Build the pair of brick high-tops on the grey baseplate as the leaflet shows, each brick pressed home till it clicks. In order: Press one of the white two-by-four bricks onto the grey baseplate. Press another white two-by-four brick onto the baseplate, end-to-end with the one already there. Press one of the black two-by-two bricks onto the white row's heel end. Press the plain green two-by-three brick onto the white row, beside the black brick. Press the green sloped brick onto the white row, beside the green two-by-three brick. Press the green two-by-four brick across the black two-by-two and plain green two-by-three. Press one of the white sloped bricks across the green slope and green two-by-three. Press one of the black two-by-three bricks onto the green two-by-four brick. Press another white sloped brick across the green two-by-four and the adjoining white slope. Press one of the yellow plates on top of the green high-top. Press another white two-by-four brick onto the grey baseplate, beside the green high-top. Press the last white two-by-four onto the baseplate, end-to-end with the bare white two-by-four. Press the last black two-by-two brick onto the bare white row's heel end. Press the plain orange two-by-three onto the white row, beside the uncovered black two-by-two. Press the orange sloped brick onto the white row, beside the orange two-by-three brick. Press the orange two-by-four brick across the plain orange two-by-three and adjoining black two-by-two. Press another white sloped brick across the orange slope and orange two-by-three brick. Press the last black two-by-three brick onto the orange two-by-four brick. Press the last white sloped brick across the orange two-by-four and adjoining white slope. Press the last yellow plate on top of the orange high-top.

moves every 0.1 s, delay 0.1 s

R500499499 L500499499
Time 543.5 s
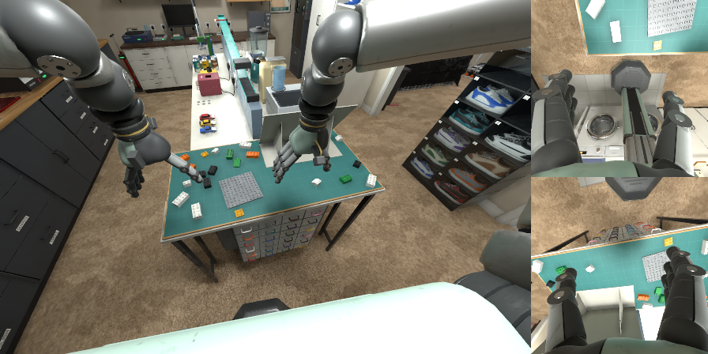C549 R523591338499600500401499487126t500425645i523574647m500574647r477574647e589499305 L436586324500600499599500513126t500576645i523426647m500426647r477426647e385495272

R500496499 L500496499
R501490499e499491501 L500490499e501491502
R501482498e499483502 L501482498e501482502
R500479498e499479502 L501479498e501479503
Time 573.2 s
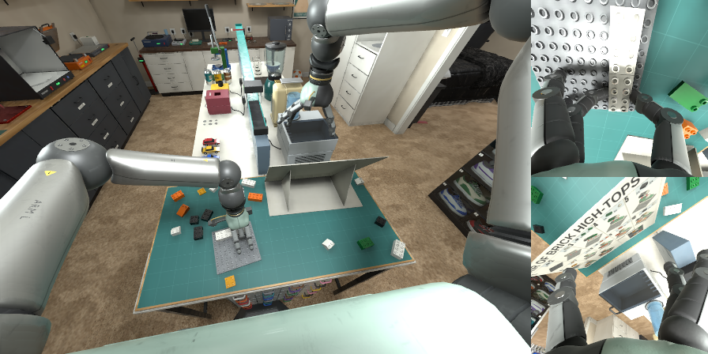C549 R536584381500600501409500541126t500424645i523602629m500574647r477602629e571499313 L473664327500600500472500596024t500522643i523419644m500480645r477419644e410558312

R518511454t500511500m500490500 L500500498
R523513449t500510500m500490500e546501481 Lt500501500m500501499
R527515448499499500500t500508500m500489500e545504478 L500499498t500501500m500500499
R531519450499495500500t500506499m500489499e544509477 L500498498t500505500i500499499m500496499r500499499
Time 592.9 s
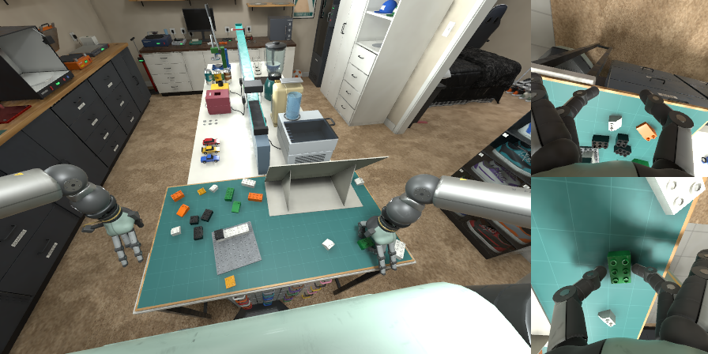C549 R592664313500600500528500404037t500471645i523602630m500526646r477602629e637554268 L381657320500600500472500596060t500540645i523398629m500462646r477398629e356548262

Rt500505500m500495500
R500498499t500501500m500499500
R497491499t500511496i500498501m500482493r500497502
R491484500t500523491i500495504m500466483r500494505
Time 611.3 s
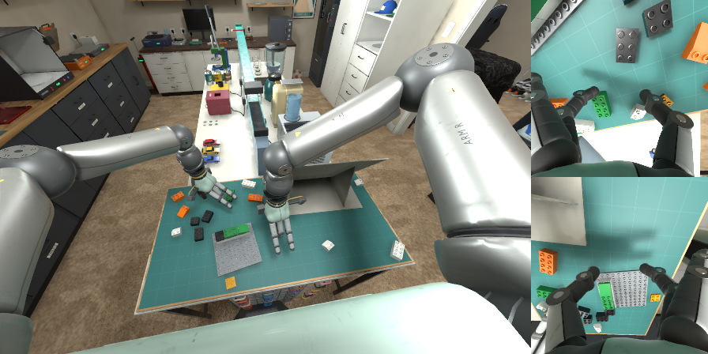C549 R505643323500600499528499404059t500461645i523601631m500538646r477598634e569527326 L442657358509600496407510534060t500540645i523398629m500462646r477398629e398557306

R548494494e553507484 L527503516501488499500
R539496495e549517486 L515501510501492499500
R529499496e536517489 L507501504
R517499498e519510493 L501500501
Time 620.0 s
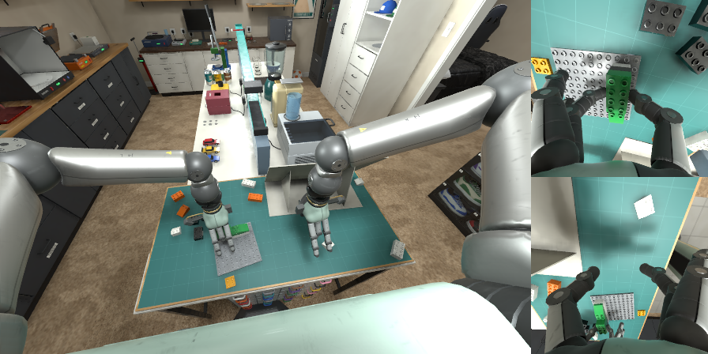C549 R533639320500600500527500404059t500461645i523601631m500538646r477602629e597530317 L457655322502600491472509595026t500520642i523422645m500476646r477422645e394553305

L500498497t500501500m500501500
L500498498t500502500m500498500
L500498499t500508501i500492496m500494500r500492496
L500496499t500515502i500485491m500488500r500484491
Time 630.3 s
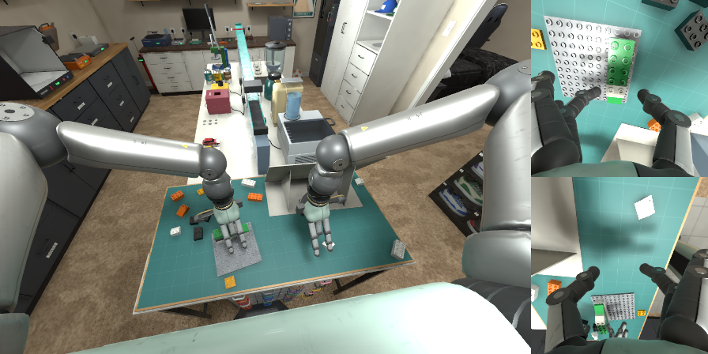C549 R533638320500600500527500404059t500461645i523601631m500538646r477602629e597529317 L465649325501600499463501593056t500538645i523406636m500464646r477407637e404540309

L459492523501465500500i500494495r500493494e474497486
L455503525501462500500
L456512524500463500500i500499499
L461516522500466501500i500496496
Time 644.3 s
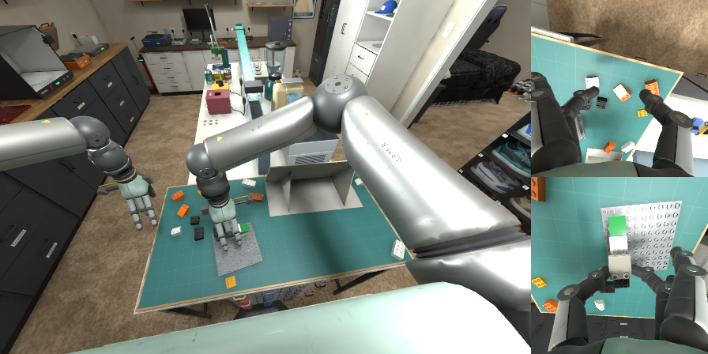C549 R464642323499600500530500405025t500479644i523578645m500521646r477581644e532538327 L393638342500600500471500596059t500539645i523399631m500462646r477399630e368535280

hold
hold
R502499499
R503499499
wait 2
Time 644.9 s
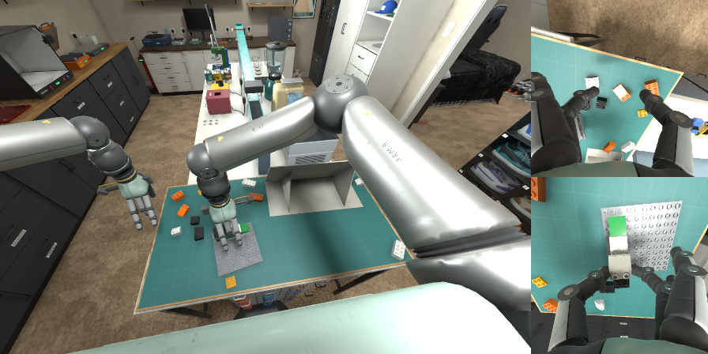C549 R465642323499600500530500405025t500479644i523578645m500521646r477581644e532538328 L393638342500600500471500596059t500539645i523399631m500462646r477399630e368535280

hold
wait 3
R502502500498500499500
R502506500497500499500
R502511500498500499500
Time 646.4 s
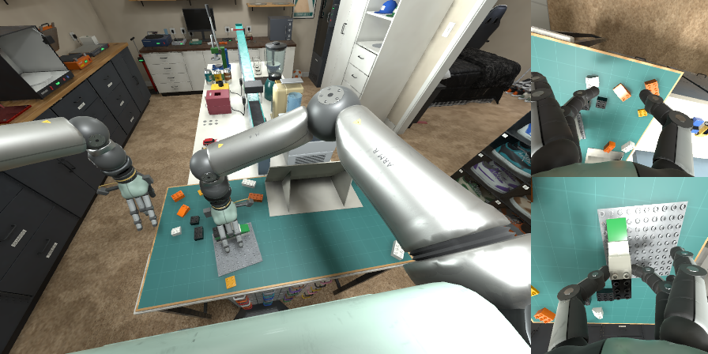C549 R465648323501600497530496405025t500479644i523578645m500521646r477581644e530543328 L393638342500600500471500596059t500539645i523399631m500462646r477399630e368535280

R500501498t500529486m500454472
R500501499
R500501501
R500503500
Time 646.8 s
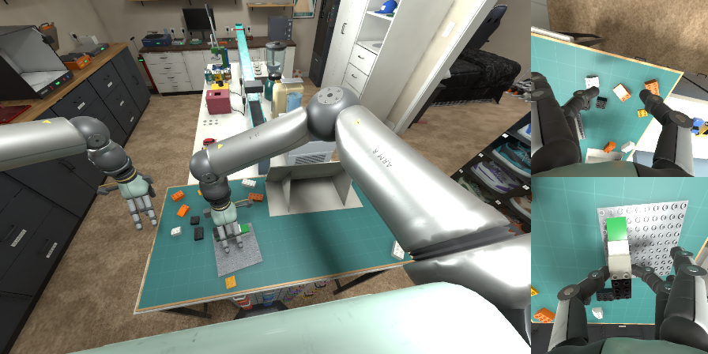C549 R465648323501600497530496405025t500479644i523578645m500521646r477581644e530543328 L393638342500600500471500596059t500539645i523399631m500462646r477399630e368535280

R501506499
R502508499
R502508499
R501507498
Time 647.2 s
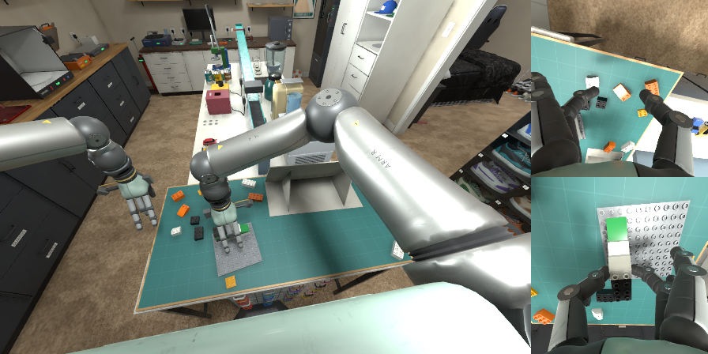C549 R464650323501600497530497405024t500480644i523578645m500522646r477581644e530544328 L393638342500600500471500596059t500539645i523399631m500462646r477399630e368535280

Rt500529485m500455473
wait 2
R502505498t500515494m500474490
R502502498t500500501m500499500
R501501498t500499500m500500501
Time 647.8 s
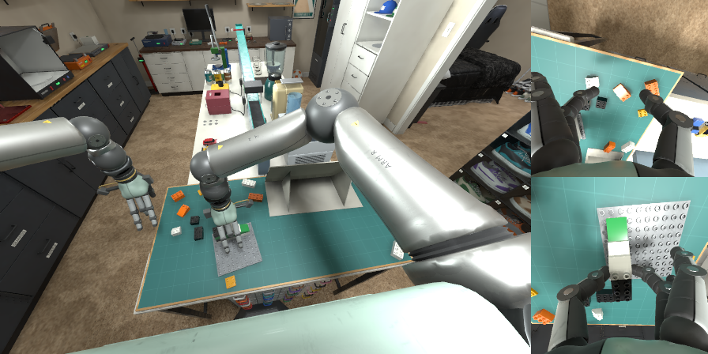C549 R464650323501600497530496405025t500479643i523578645m500522646r477581644e530544328 L393638342500600500471500596059t500539645i523399631m500462646r477399630e368535280

R501500499
Rt500500499m500500499
R502498498t500499500m500500499
R502497498t500495500i500502499m500504499r500501499
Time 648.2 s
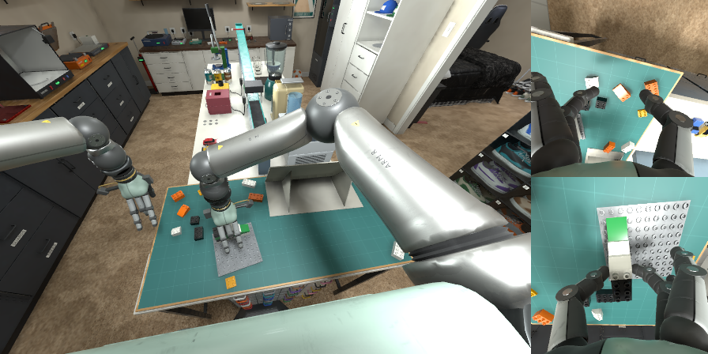C549 R465650323501600496530496405030t500477644i523578645m500524647r477581644e530544327 L393638342500600500471500596059t500539645i523399631m500462646r477399630e368535280

R501496499t500490501i500513493m500509500r500511493
R501493500t500485500i500518489m500511500r500514492
R501490499t500486501i500518488m500511501r500513492
R502488495i500513491r500513491
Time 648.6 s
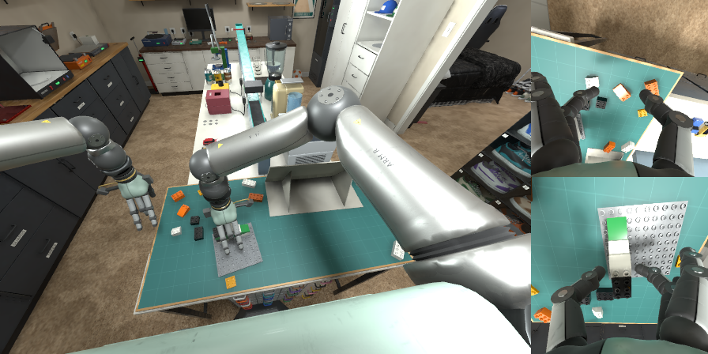C549 R465647323501600497530496405048t500467644i523591638m500533646r477591638e530543328 L393638342500600500471500596059t500539645i523399631m500462646r477399630e368535280

R502487491i500509493m500504500r500506495
R502488492t500498500r500508493
R502490494r500507494
Rr500504496
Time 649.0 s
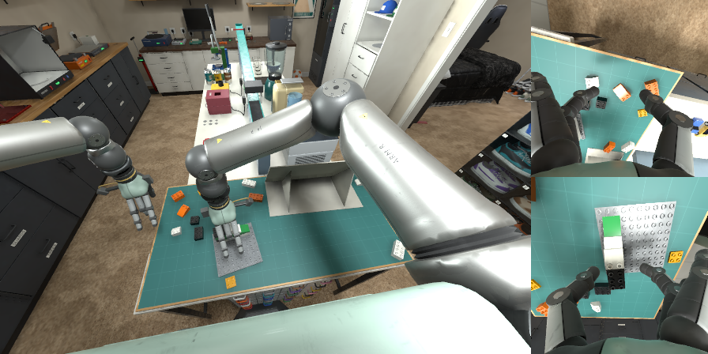C549 R465643320501600497530497405060t500461645i523601631m500538647r477597634e531540328 L393638342500600500471500596059t500539645i523399631m500462646r477399630e368535280

Ri500501499r500504496
Rr500502498
hold
R501499499
Rt500494502m500505502
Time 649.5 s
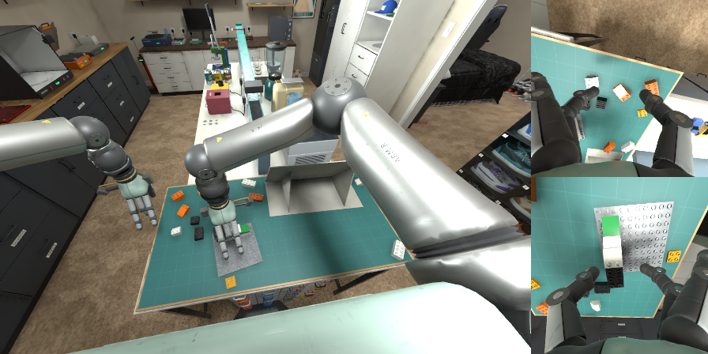C549 R465642320501600496530496405060t500460645i523602629m500538646r477603629e531539327 L393638342500600500471500596059t500539645i523399631m500462646r477399630e368535280

Rt500483504m500517503
Rt500474502m500528501
Rt500471499m500530498
hold
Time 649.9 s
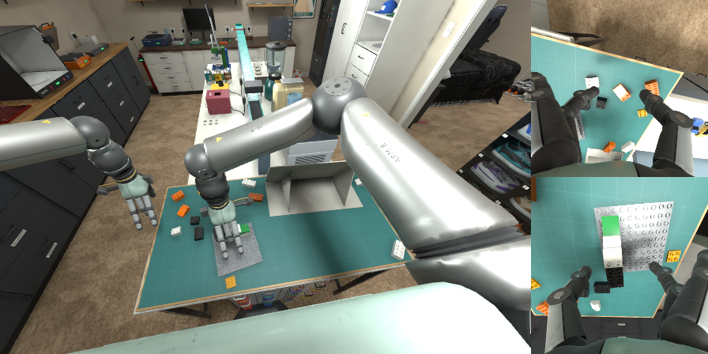C549 R465642320501600496530496405097t500443648i523602629m500558649r477603629e531539327 L393638342500600500471500596059t500539645i523399631m500462646r477399630e368535280

Rm500511498
Rt500492498
hold
hold
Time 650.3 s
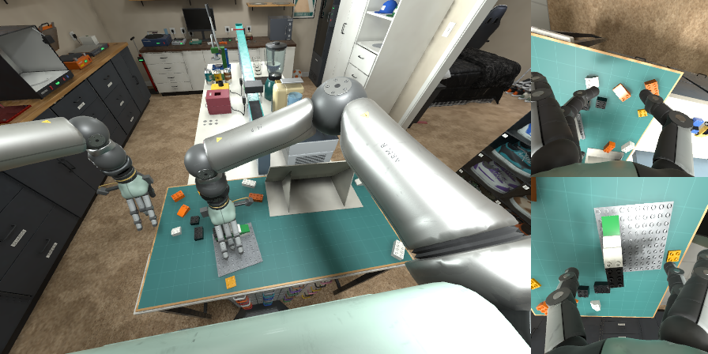C549 R465642320501600496530496405126t500427646i523602629m500574647r477603629e531539327 L393638342500600500471500596059t500539645i523399631m500462646r477399630e368535280

R502499496500497500500t500501499m500498500
R502498492500493500500t500505500m500495500
R502496487500487501500t500509500m500492500
R502495484501483501500t500510500m500490500
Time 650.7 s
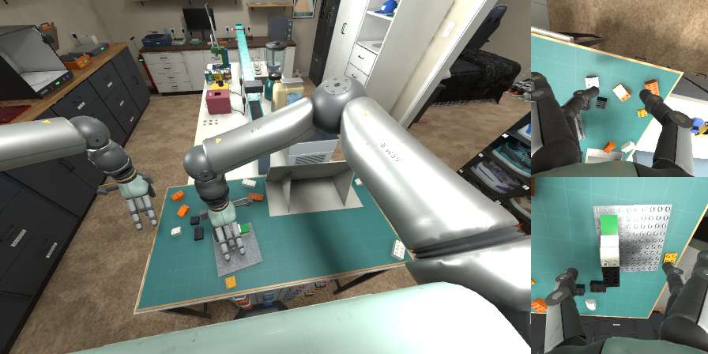C549 R465641318501600496537496407125t500428645i523602629m500570647r477603629e531539327 L393638342500600500471500596059t500539645i523399631m500462646r477399630e368535280

R503495482501481500500t500510500m500489500e493490496
R503495481500480500500t500509500m500489500e493490496
R503496481500479500500m500489500
R503498481500479500500t500506500m500489500
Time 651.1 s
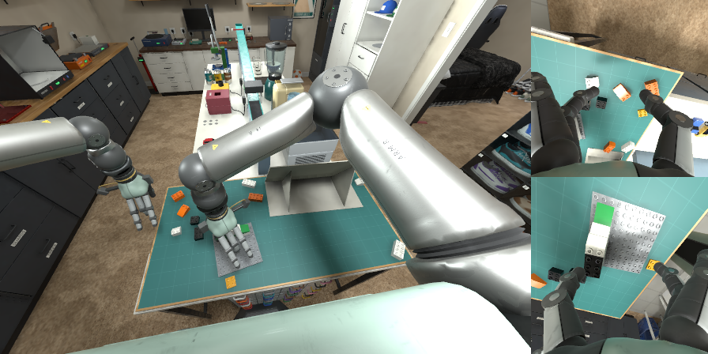C549 R466640310501600498563497422101t500439646i523602629m500557647r477603629e529535326 L393638342500600500471500596059t500539645i523399631m500462646r477399630e368535280

R503501481500480500500t500506499m500489499
R503504480500480501500t500507499m500489496
R503508480500480501500t500508499m500489491
R503513480500479500500t500508500m500489488
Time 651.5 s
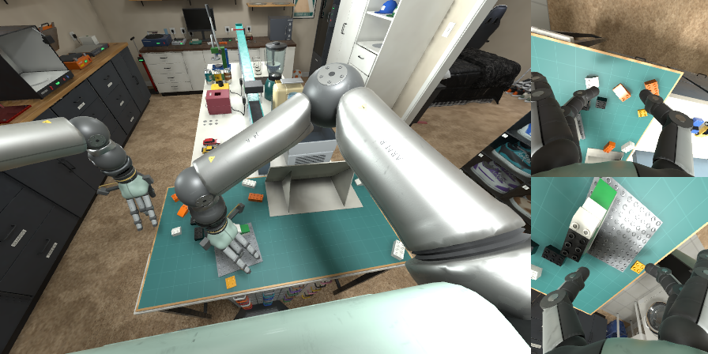C549 R466641302501600499584498446080t500446645i523602629m500543645r477603629e527533325 L393638342500600500471500596059t500539645i523399631m500462646r477399630e368535280

R503515481500479500500t500509498m500489487
R503517481500479500500t500509495m500496493
R502517481500480501500t500509492m500496496
R503517481500480501500t500509489
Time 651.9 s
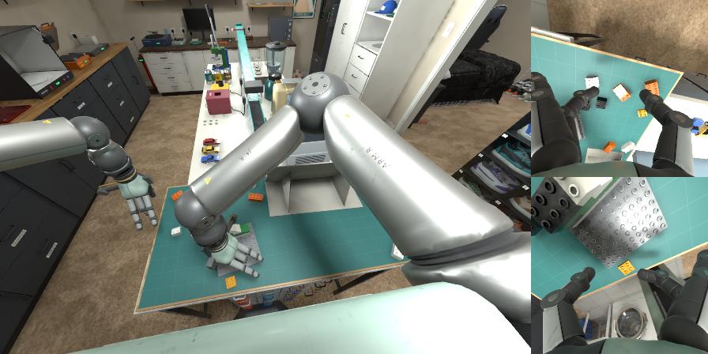C549 R467648294502600499597498476059t500456643i523603629m500532632r477603629e521536324 L393638342500600500471500596059t500539645i523399631m500462646r477399630e368535280

R504517481500480501500t500510488
R504518481500480501500t500509494m500498499r500499501e493522499
R503518481500480501500t500508500i500496503m500486495r500496504e497534501
R503518482500481500500t500497501i500501500m500499500r500499500e496531500
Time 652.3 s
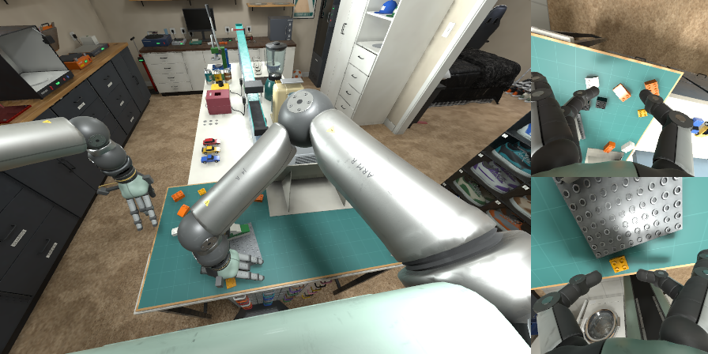C549 R468656286501600500600499507045t500467631i523602629m500530631r477603629e517542323 L393638342500600500471500596059t500539645i523399631m500462646r477399630e368535280

R502514486501485500500t500499498m500502501e496523498 Le501502502
R502510489501489501500t500499497i500502498r500502498e499521499
R501506493500494501500e501513500
R502502496500497500500r500501500e499505499
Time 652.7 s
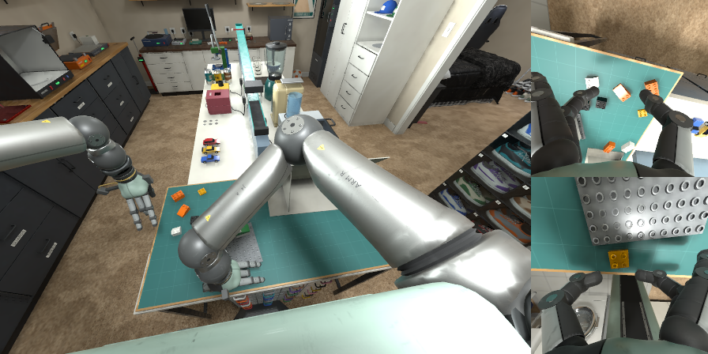C549 R468662280500600500596500526044t500467630i523602629m500528631r477601630e516554322 L393638342500600500471500596059t500539645i523399631m500462646r477399630e368535280

hold
R501500499
hold
hold
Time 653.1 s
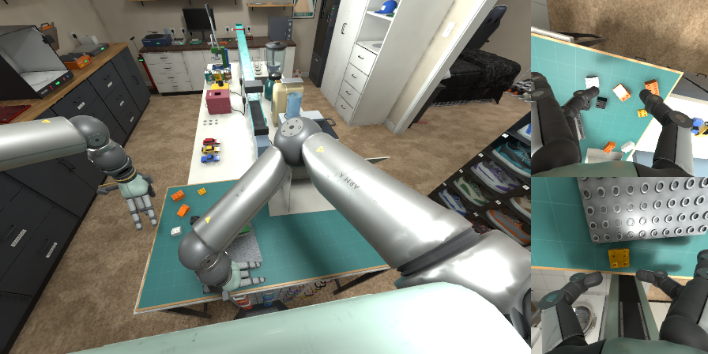C549 R468662280500600500596500529044t500468629i523602629m500530631r477603629e515555322 L393638342500600500471500596059t500539645i523399631m500462646r477399630e368535280

hold
R501499499500507500500
R501499499500515500500
R501499500500525500500
R501499500500534500500
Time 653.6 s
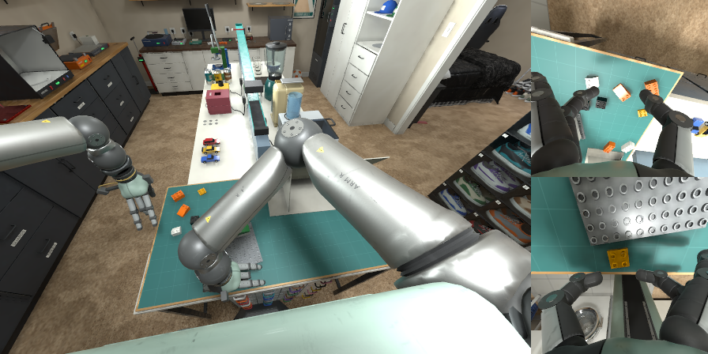C549 R468662280500600500598500518044t500468629i523602629m500530631r477602629e516556322 L393638342500600500471500596059t500539645i523399631m500462646r477399630e368535280

R501500500500538500500
R501500501501541501500
R501499500501542501500
R501499500501541500500e500500500
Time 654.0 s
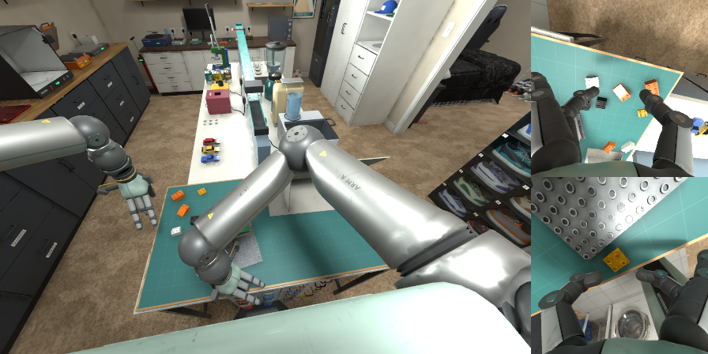C549 R468662280500600500593500462044t500468629i523602629m500530631r477602629e518561323 L393638342500600500471500596059t500539645i523399631m500462646r477399630e368535280

R500499500500542500500e499496500
R500499500500542500500
R501500500500542500500e502501501
R501500501501542500500e498495500
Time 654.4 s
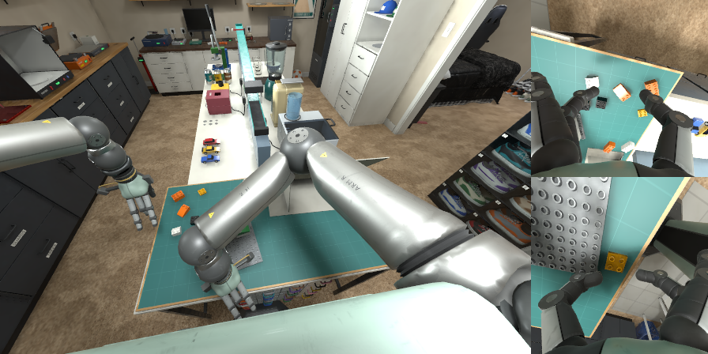C549 R468662281500600500552500415044t500468629i523602629m500530631r477602629e519562323 L393638342500600500471500596059t500539645i523399631m500462646r477399630e368535280

R501499501501542500500
R501499500500542500500e503503501
R501500500500542501500e500497500
R501500501501541501500
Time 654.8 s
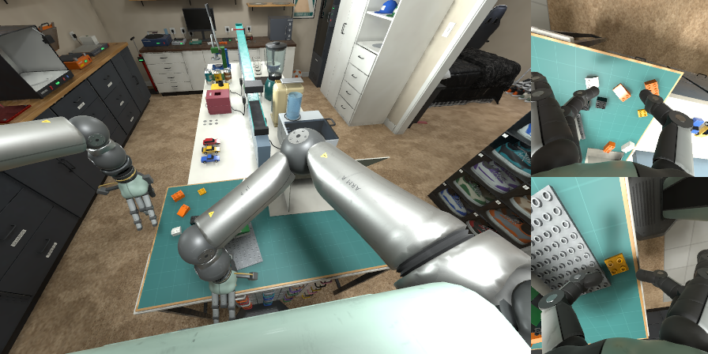C549 R467662281500600500498500400044t500468629i523602629m500530631r477602629e519562323 L393638342500600500471500596059t500539645i523399631m500462646r477399630e368535280

R500500500500541500500e502506500
R501500500500541500500e499497500
R501499500501541500500e498495500
R500499500501538500500
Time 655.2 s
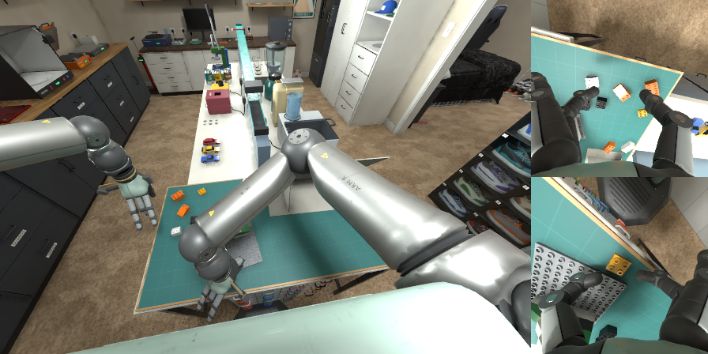C549 R467663282500600500433500426044t500468629i523602629m500530631r477602629e519561323 L393638342500600500471500596059t500539645i523399631m500462646r477399630e368535280

R501500500500530500500
R501500500500523501500e502499501
R502499500500514501500e498491500
R501499499500506500500e497490500
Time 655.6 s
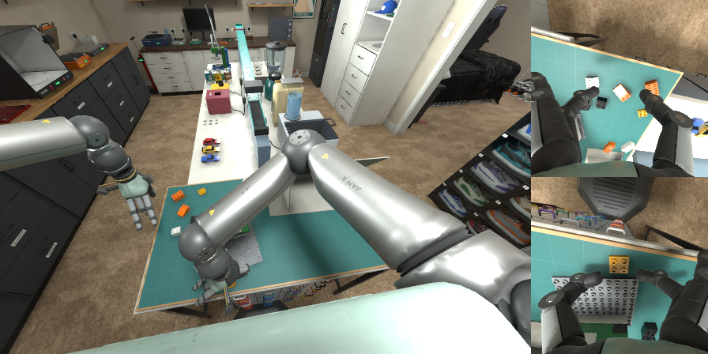C549 R467663282500600500406500466044t500468629i523602629m500530631r477602629e520562323 L393638342500600500471500596059t500539645i523399631m500462646r477399630e368535280

R501499499500502500500
hold
hold
hold
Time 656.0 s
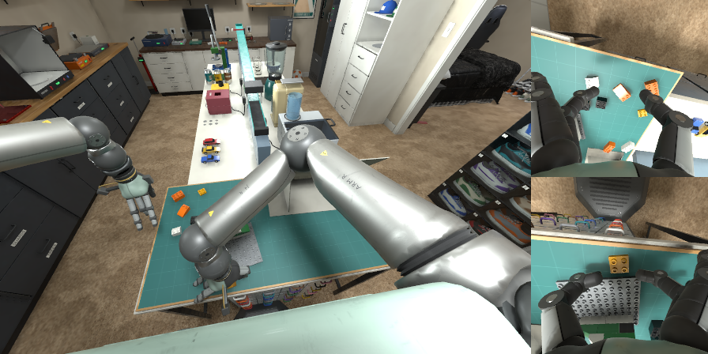C549 R467663282500600500404500471044t500468629i523602629m500530631r477602629e519560323 L393638342500600500471500596059t500539645i523399631m500462646r477399630e368535280

R501504499
R501509499500501500500
R501512498
R501513498
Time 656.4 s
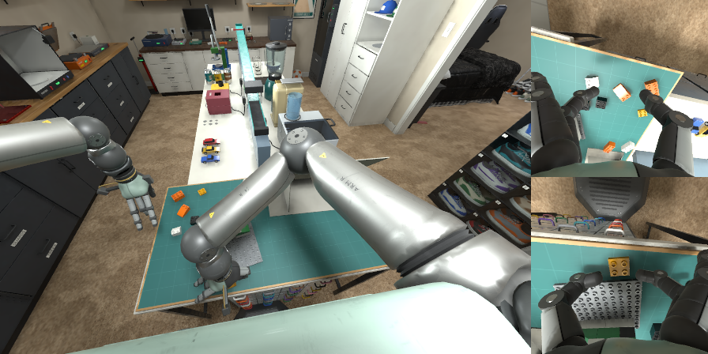C549 R467666282500600500404500472044t500468629i523602629m500530631r477602629e519561323 L393638342500600500471500596059t500539645i523399631m500462646r477399630e368535280

R501511499
R501507499
R501503499
hold
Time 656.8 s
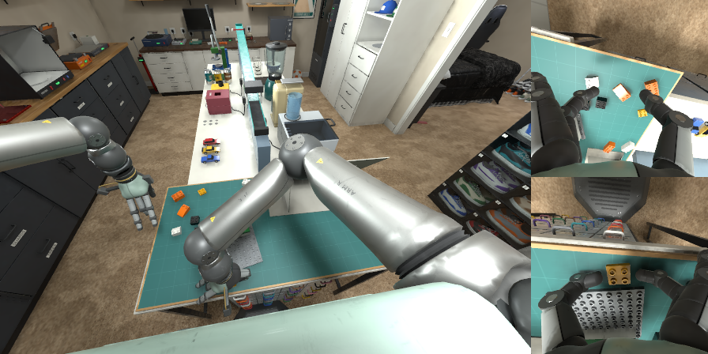C549 R467670282500600500404500472044t500468629i523602629m500530631r477602629e518565322 L393638342500600500471500596059t500539645i523399631m500462646r477399630e368535280

hold
Rt500506500m500496500
Rt500507500m500495500
hold
Rt500504500m500495500
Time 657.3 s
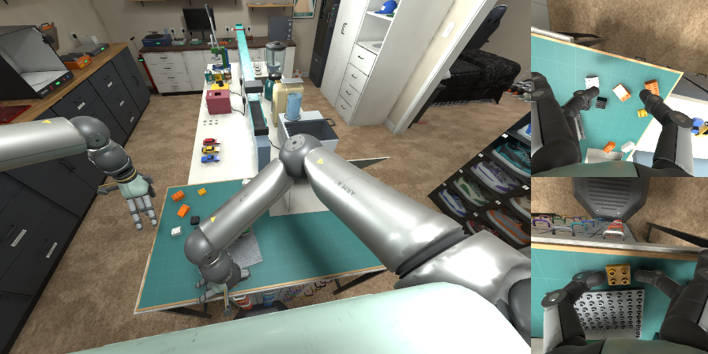C549 R467670282500600500404500472039t500471629i523602629m500527631r477602629e518565322 L393638342500600500471500596059t500539645i523399631m500462646r477399630e368535280

Rt500503499m500495500
Rm500495500
Rt500503499m500495500
Rt500501500m500499500
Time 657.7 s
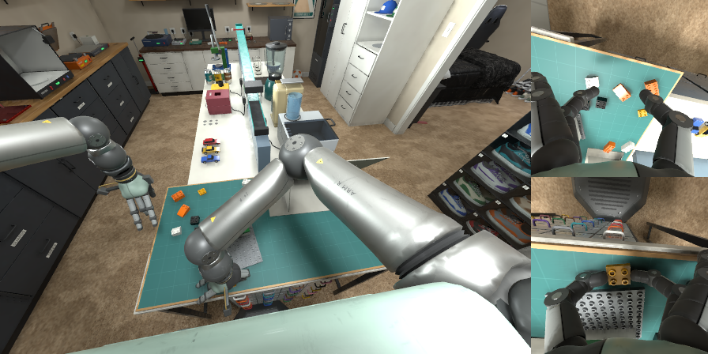C549 R467670282500600500404500472028t500476629i523602629m500521631r477602629e518565322 L393638342500600500471500596059t500539645i523399631m500462646r477399630e368535280

Rt500501499i500499501m500495498
Ri500498502r500497502
Rt500503499i500497503m500494498r500496503
Rt500503499i500497503
R501495500i500496504r500494505
R501487501500499500500t500504499i500495504r500495504
R500479508500490500500m500495498r500495504
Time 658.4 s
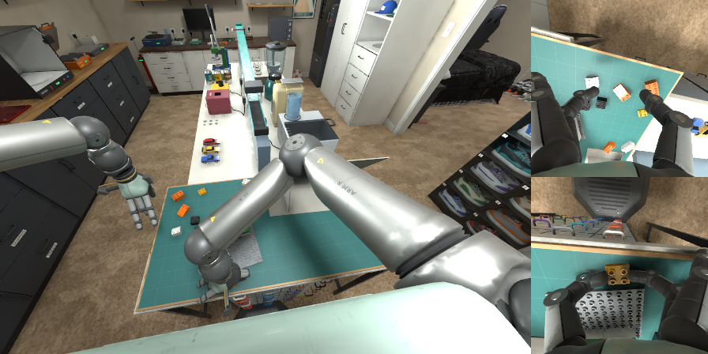C549 R467669282500600500404500472026t500476629i523599632m500519630r477598632e518564323 L393638342500600500471500596059t500539645i523399631m500462646r477399630e368535280

R498474519500477500500t500505498i500498502m500494498r500496503e505470506
R497472527500468500500t500505498i500496502m500493497r500496503
R496472530500464500500t500506498i500496503m500492497r500496503
R496474532500463500500t500506497m500491496r500497502
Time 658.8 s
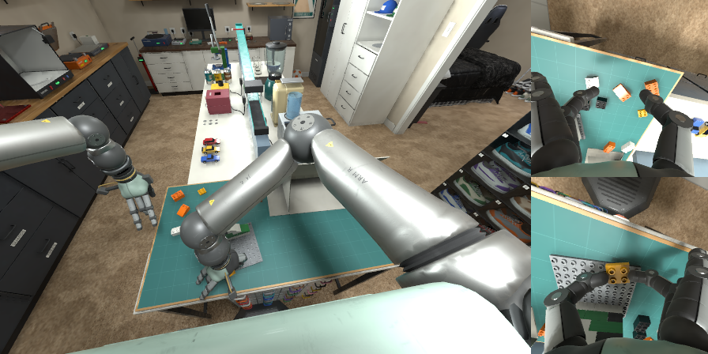C549 R466658290500600500417500444025t500476629i523595635m500519630r477593637e521552325 L393638342500600500471500596059t500539645i523399631m500462646r477399630e368535280

R496476532500463500500t500507497i500495503m500490496r500497502
R496477531500462500500t500508496m500489495
R496478531500462500500i500496502m500488494r500497502e504473498
R496484530500463500500t500509496i500496502m500487494r500497502e502476497
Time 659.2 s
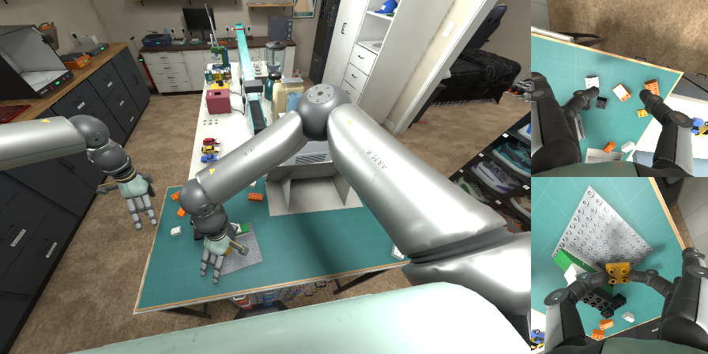C549 R464647304500600500461500408025t500477629i523589639m500519631r477590639e525540326 L393638342500600500471500596059t500539645i523399631m500462646r477399630e368535280

R497492530500464500500i500495503m500486494r500497502e500483497
R498498526500469500500t500510495i500495503m500485493r500497502e498491497
R498501521500476500500e496495497
R499502513500483500500t500511494i500496502m500484491r500498501
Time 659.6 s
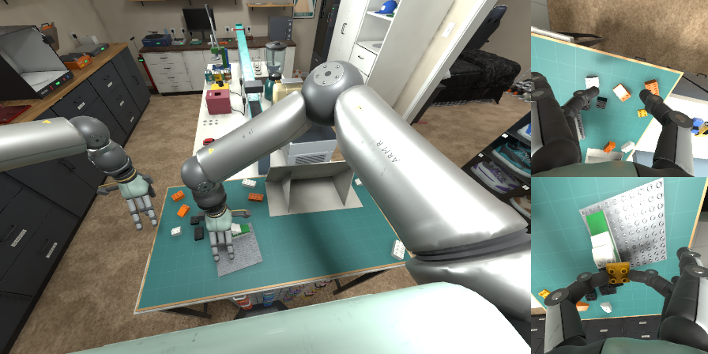C549 R463644318500600500513500401025t500477629i523584642m500519631r477586641e526532324 L393638342500600500471500596059t500539645i523399631m500462646r477399630e368535280

R500500506500491500500
R501500502500497501500i500496502r500498501
R501500500501499501500
Rr500497501
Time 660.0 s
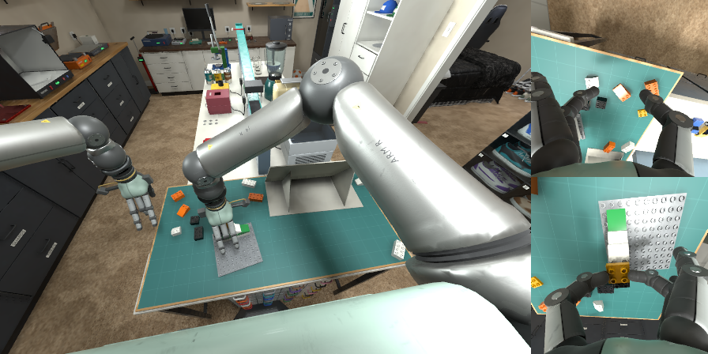C549 R462644322500600499530500404025t500477629i523580644m500519631r477584642e525531324 L393638342500600500471500596059t500539645i523399631m500462646r477399630e368535280

R501499499500500500500
hold
Ri500499500r500496501
hold
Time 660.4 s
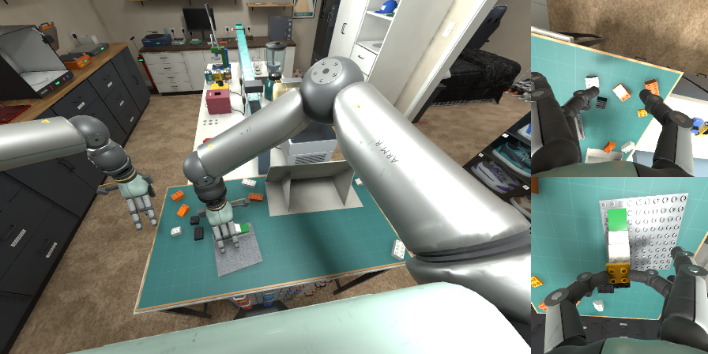C549 R462644322499600500530500405025t500477629i523578645m500519631r477579644e525531324 L393638342500600500471500596059t500539645i523399631m500462646r477399630e368535280

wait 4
R503502498500500499500
R503505497501501499500
R502506497
R502505499
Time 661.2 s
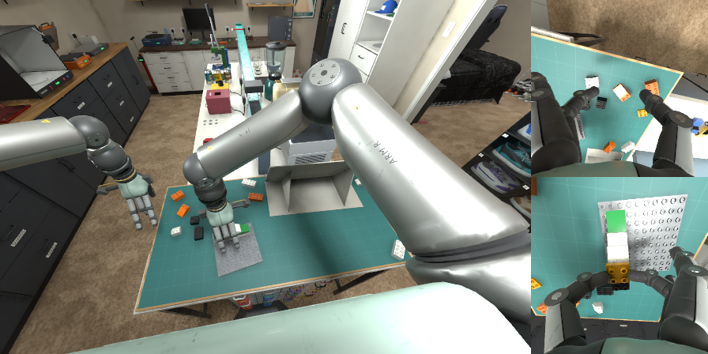C549 R462646321500600500529500404025t500477629i523577645m500519631r477577645e524532324 L393638342500600500471500596059t500539645i523399631m500462646r477399630e368535280

R501502500
R501500500
R502500500
R503500499
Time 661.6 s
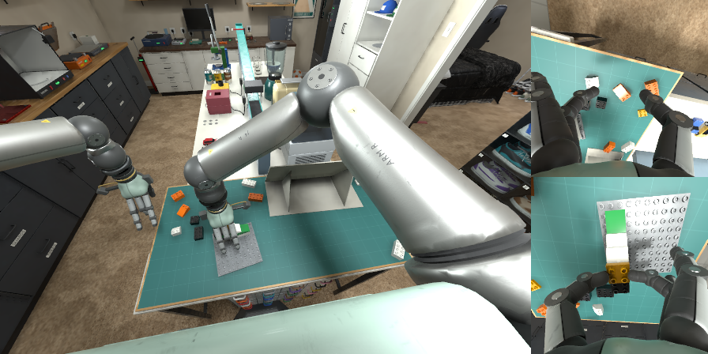C549 R462647321500600501529500404025t500477629i523577645m500519631r477577645e524533324 L393638342500600500471500596059t500539645i523399631m500462646r477399630e368535280

R503500497
R501500496
R499500497
R499500499
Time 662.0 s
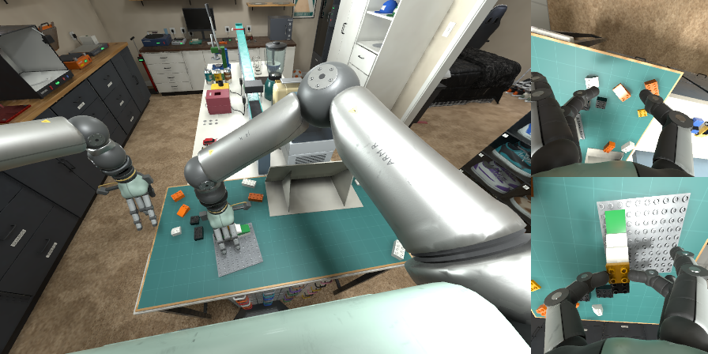C549 R463647321500600501529501404025t500477629i523577645m500519631r477577645e524533324 L393638342500600500471500596059t500539645i523399631m500462646r477399630e368535280

R500502500
R501505500
R502507500
R502508499
